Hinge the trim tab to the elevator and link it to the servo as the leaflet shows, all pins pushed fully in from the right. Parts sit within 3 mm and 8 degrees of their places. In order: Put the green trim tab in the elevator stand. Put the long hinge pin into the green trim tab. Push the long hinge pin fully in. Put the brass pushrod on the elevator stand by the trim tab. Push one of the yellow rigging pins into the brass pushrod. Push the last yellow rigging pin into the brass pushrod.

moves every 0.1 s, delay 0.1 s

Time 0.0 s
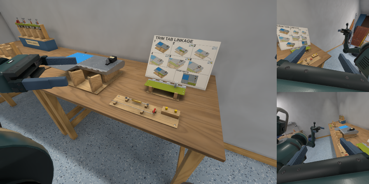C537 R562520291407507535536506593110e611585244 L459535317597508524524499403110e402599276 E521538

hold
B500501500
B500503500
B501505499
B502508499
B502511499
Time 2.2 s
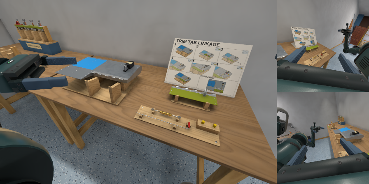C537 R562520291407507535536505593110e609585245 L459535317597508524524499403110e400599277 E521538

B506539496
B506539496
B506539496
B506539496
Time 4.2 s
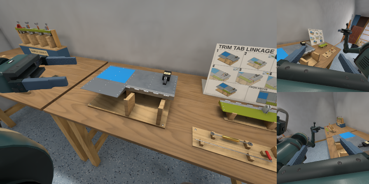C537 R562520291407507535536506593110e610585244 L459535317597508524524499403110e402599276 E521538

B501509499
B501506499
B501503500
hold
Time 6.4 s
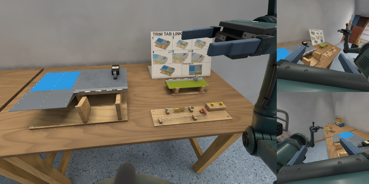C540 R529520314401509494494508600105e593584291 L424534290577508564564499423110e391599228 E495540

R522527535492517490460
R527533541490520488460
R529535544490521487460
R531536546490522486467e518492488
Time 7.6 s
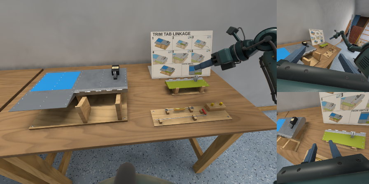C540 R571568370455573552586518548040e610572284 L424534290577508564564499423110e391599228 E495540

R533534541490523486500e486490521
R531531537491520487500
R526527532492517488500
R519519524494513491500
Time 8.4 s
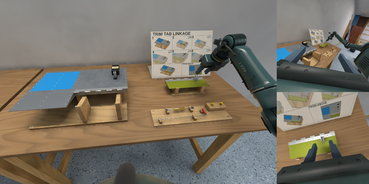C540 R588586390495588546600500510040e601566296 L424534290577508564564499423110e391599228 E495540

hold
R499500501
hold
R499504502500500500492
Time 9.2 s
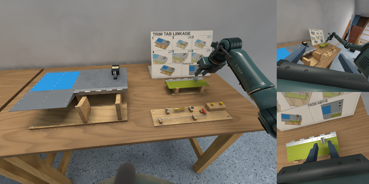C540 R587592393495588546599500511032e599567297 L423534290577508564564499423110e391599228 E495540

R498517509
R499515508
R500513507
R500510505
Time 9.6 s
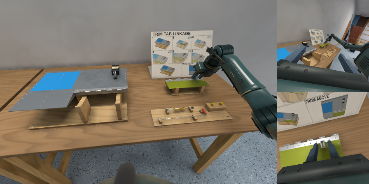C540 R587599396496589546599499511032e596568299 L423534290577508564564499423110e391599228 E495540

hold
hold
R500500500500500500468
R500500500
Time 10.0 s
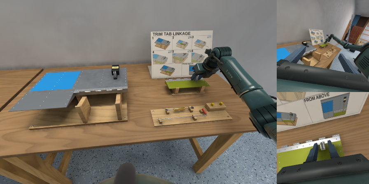C540 R587600397496588546599499511032e596568299 L424534290577508564564499423110e391599228 E495540

hold
hold
hold
hold
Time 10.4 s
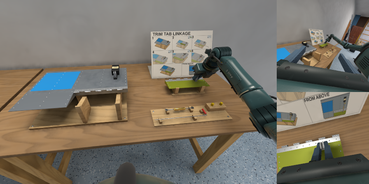C540 R587600397496589546599499511011e596568299 L423534290577508564564499423110e391599228 E495540

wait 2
R495493498
R489484495
R480474490
R471468486
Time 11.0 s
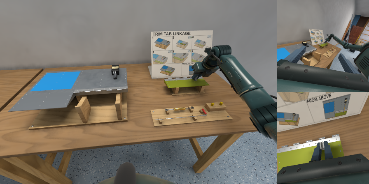C540 R584595395496588546599499511011e596567299 L424534290577508564564499423110e391598228 E495540

R460470482e494502502
R452475478
R448479476
R448481476
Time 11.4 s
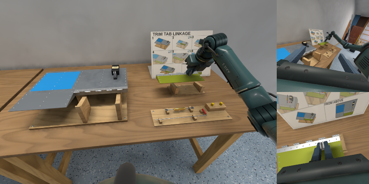C540 R565583387496588547599499511011e593568301 L424534290577508564564499423110e391599228 E495540

R447483476e486497509
R446484475e489489510
R446485475e490483511
R446487475e487481512
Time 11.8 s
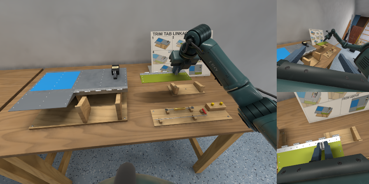C540 R545576378496588547599499511011e589566304 L424534290577508564564499423110e391598228 E495540

R445491475e483480513
R444493475e480479513
R444495475e477477513
R446498475500500501500e472479512
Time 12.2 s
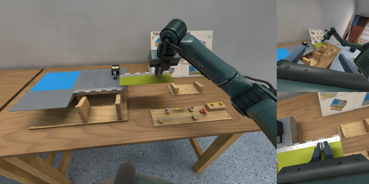C540 R518571366496588547599499511011e578555311 L424534290577508564564499423110e391599228 E495540

R445499475e469482510
R445500475e462484509
R445500475e460482507
R448501476e459485504
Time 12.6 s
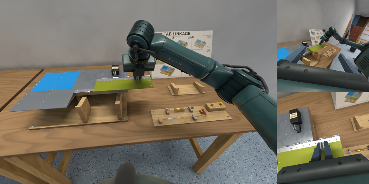C540 R493571355496588547599499511011e562547315 L424534290577508564564499423110e391599228 E495540

R455501479
R465504483
R480509491
R492513497
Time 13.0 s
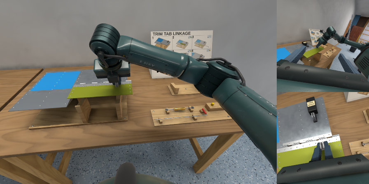C540 R477572347496588547599499511011e551544315 L424533290577508564564499423110e391598228 E495540

R499510500
R500503500
hold
hold
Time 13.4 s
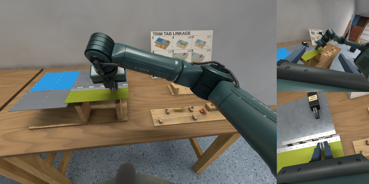C540 R475576346495588547599500511011e549546315 L423533290577508564564499423110e391598228 E495540

R500500501
R499502502
R499504502
R499504502499500501500
R499504502
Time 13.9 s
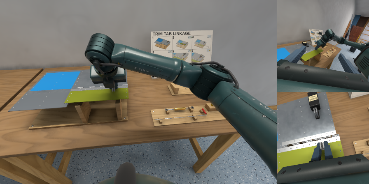C540 R474577347495588546599500511011e549547315 L424533290577508564564499423110e391598228 E495540

R499504501
R499504500
R499505500
R499505501
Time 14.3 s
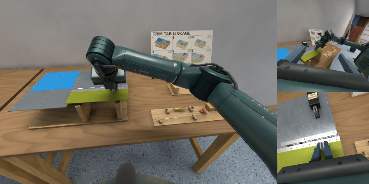C540 R474579347495589546599501511011e549548315 L424533290577508564564499423110e391598228 E495540

R499505501
R500505500
R500505499
R500504500
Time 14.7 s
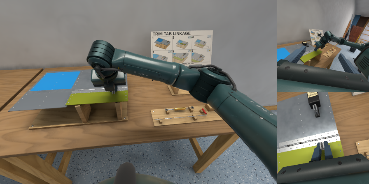C540 R474581348495589546599501511011e549549315 L424533290577508564564499423110e391598228 E495540

R500504500
R500503500
R500502500500500500500
hold
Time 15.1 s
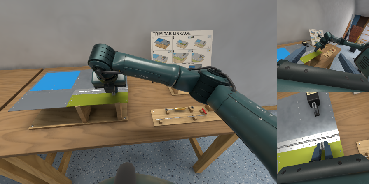C540 R474583348495589546599500511011e549550315 L424533290577508564564499423110e391598228 E495540

hold
R500501500500500500517
hold
hold
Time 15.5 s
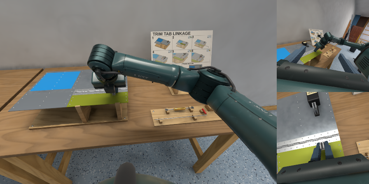C540 R474583348495588546599500511018e549550315 L424533290577508564564499423110e391598228 E495540

hold
hold
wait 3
R501491496
R502482491499500500496
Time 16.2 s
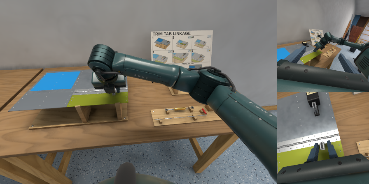C540 R474583347495589546599500511028e549549315 L423533290577508564564499423110e391598228 E495540

R509475486499500501500
R519474485499500502500e521478503
R537483489497499503500e545476501 Le501500500
R553495494495499505500e562491497
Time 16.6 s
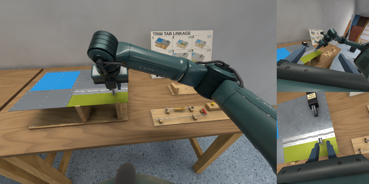C540 R478573342493589545599502511024e554543315 L423533290577508564564499423110e390598228 E495540

R561501496494499506500 Le502499499
R562503496494499506500
R561504496495499507500
R562508496494499506500
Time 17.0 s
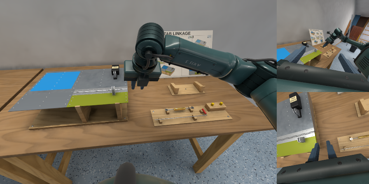C540 R503572340485591539599511512024e582544311 L423534290577508564564499423110e391599228 E495540

R561510497494499506500
R560513497495499506500e555516456
R560517497495499506500e550514451
R558519496495499506500
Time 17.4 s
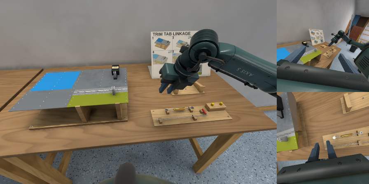C540 R533577338474592531596523512024e614551289 L423534290577508564564499423110e391599228 E495540

R558522497495499506500
R557524497495499506500
R556524497495499506500
R556523497495500505500
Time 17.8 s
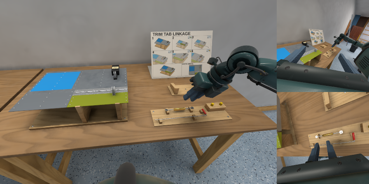C540 R558587336465591523594533512024e628550266 L423534290577508564564499423110e391599228 E495540

R552522497496500505500
R546520498496499505500
R535514499497499503500
R522509499498500502500
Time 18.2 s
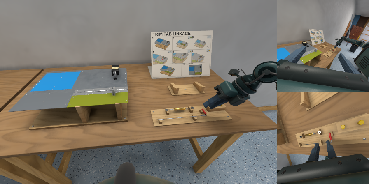C540 R580596335458589517591541510024e632546256 L423534290577508564564499423110e391599228 E495540

R510505499
hold
hold
R500500500
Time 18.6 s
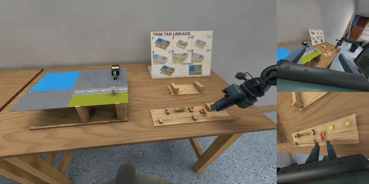C540 R584598335457589516590542509024e632545255 L424534290577508564564499423110e391599228 E495540

R499501500
R496507501
R491514502500499499500
R490518503
R490518503
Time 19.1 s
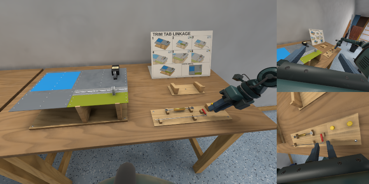C540 R581602335457589516590542510024e631547257 L424534290577508564564499423110e391599228 E495540

R492515503
R494512503
R496508502
R499503500
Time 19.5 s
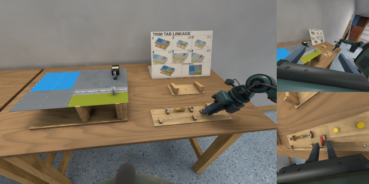C540 R578608337457589516590542510024e631550259 L424534290577508564564499423110e391599228 E495540

hold
R500499500500500500476
hold
R500500500
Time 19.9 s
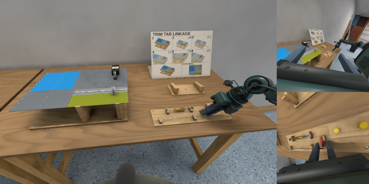C540 R578609337457589516590542510014e631550259 L424534290577508564564499423110e391599228 E495540

hold
hold
hold
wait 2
R500490500
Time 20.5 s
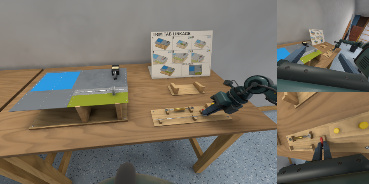C540 R578609336457589516590542510007e631550259 L424534290577508564564499423110e391599228 E495540

R499480501
R494471508501500500500
R486467517503500500500
R476470531505500500500
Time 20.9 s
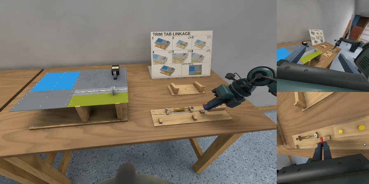C540 R575597340457589518590541511007e630550262 L424534290577508564564499423110e391599228 E495540

R468476543507500501500e482510540
R466481545507500501500
R469482540507500501500
R474487529506500501500
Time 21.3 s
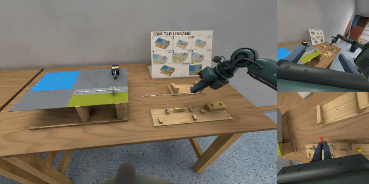C540 R561588359456586526590541515007e621553280 L424534290577508564564499423110e391599228 E495540

R478492520504500500500
R481496511502500500500
R484498506
R491499502
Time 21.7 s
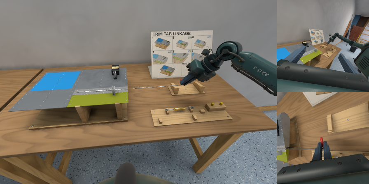C540 R553585365456585529590541516007e616554286 L424534290577508564564499423110e391598228 E495540

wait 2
R500500500
hold
R498501500
R496502499
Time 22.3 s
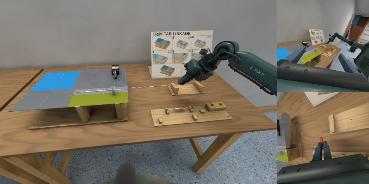C540 R552585365456585529590541517007e615555287 L424534290577508564564499423110e391599228 E495540

R495502498
R495502499
R495502499
R494501499
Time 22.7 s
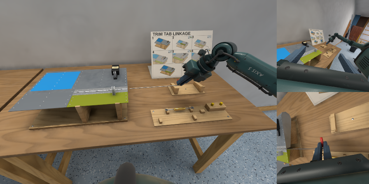C540 R550586365456585529590541517007e614555287 L424534290577508564564499423110e391599228 E495540

R494500499
R494500500
R495500500
R495500499
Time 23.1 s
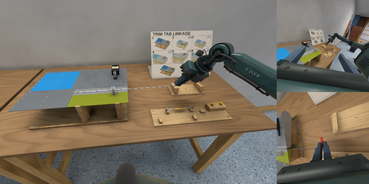C540 R547586364456585529590541517007e613555289 L424534290577508564564499423110e391599228 E495540

hold
hold
hold
R493500499
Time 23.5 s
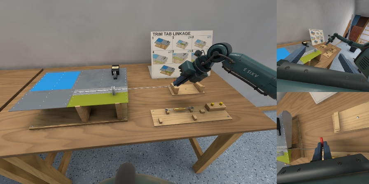C540 R546586364456585529590541517007e613555289 L424534290577508564564499423110e391599228 E495540

R486499498
R481499498500501499500
R480499498
R476500497
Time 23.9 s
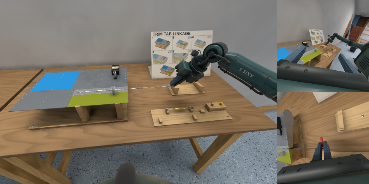C540 R540586363457585530590540516007e610556292 L424534290577508564564499423110e391599228 E495540

R471500497
R468500497
R467500496
R467500496
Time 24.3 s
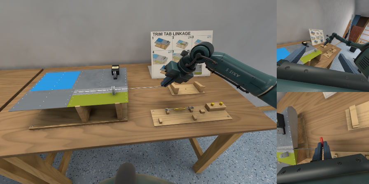C540 R527586362457585530590540516007e603557298 L424534290577508564564499423110e391599228 E495540

R467500496
R467500496
R467501496
R467501497
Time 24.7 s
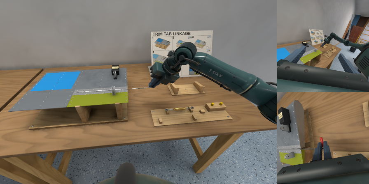C540 R512586360457585530590540516007e594558303 L424534290577508564564499423110e391599228 E495540

R467500497
R469500496
R473501497
R479501498
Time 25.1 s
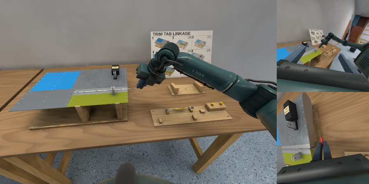C540 R500586359457585530590540516007e587558307 L424534290577508564564499423110e391599228 E495540

R483501498
R490500499
R497501499
hold
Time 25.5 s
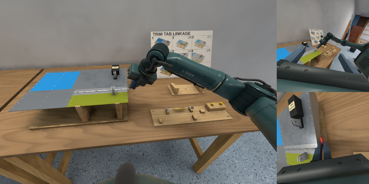C540 R493586358457585530590540516007e581558309 L424534290577508564564499423110e391599228 E495540

hold
R500501500499500500517
hold
R500500500
hold
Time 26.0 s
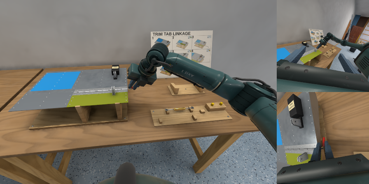C540 R493587358457585529590541515018e581558309 L423534290577508564564499423110e391599228 E495540

hold
hold
R500499497501499500500
R499498492
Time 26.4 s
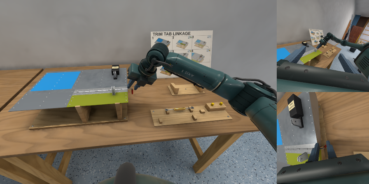C540 R493586358457585529590541515024e581558309 L423534290577508564564499423110e391599228 E495540

R498498490501500501500
R495498489
R492498488500498500500
R492499493
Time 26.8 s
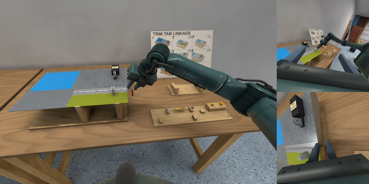C540 R491585355456584531590541516024e581558309 L423534290577508564564499423110e391599228 E495540

R493501499
R493500500
R494499499
hold
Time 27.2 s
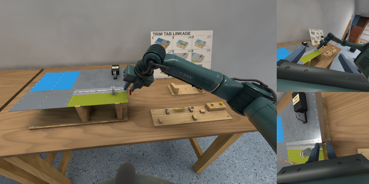C540 R488585354456584531590541517024e580558310 L423534290577508564564499423110e391599228 E495540

hold
hold
hold
R505493500
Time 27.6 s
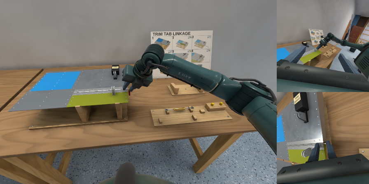C540 R488585354456584531590541517024e579558310 L424534290577508564564499423110e391599228 E495540

R512488500501498498500
R521490496504491493500
R528498492507484488500
R533502490509481485500
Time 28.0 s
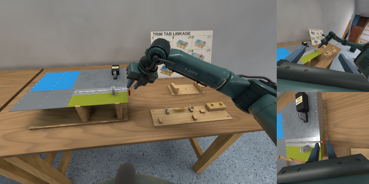C540 R496582352460587530590531531024e585554309 L424534290577508564564499423110e391599228 E495540

R534502490510480484500
R533502490510480484500
R534504490509480483500
R534505491509480483500
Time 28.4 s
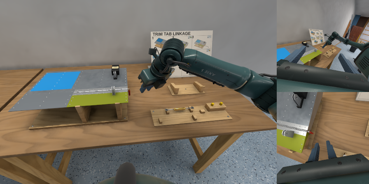C540 R509582348471590533582506557024e592551306 L423534290577508564564499423110e391599228 E495540

R533507491509480484500e522492487
R533509491510480484500e523492485
R533511491510479484500
R533513491509480484500
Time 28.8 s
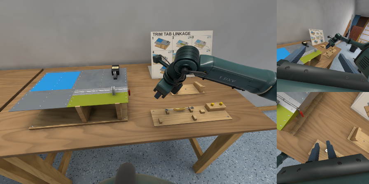C540 R524586344482590539558478578024e603548300 L423534290577508564564499423110e391599228 E495540

R533516491509480483500
R533517492510480483500
R532517492510480484500
R531517492509481485500
